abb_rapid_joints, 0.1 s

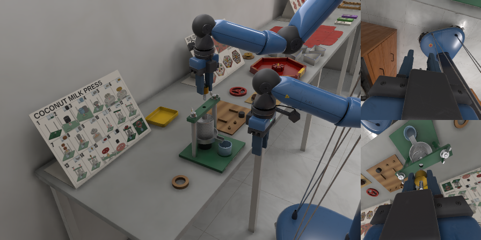R joints -24 34 78 0 -112 -115, 577 7 272, 0 -1 -100, 66 75 0, 29. L joints -3 -8 118 0 -110 -20, 380 200 174, 0 0 -100, -40 -92 0, 34. Torso joints 824. Base. Camera 436 1015 788, 19 -82 -54, -98 -19 -6
T_ROB_R: MoveAbsJ [-24.3,34.4,77.7,-0.4,-112.0,-114.7], vmax, fine, tool0;
T_ROB_R: g_MoveTo 28.8;
T_ROB_L: MoveAbsJ [-3.1,-7.6,117.7,-0.2,-109.9,-20.4], vmax, fine, tool0;
T_ROB_L: g_MoveTo 34.2;
Set_torso [824.0];
Set_base [0.0,0.0,0.0];

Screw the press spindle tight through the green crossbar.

T_ROB_R: MoveAbsJ [-24.4,34.1,77.6,-0.4,-111.5,-114.8], vmax, fine, tool0;
T_ROB_R: g_MoveTo 16.1;
Set_base [0.1,-0.1,0.0];
